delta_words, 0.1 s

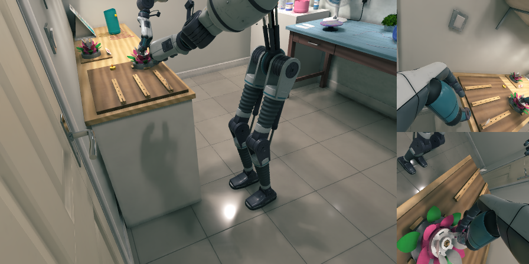R -376 459 1620, -50 86 9, 35 29 -89, 0, tips 21 48 153, 34 64 155, 9 67 154. L -149 319 994, -10 57 82, 96 -14 22, 16, tips 22 -32 153, 23 -83 155, 9 -55 92. Base. Camera 1398, -4 56 83, 100 7 0

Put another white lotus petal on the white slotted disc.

R right 4 down 4 away 2 tipnear 2 tipleft 4t501507498i499497499m500498499 L right 1 tipaway 0 open 1t500500500i500500501m500500500 B500500500
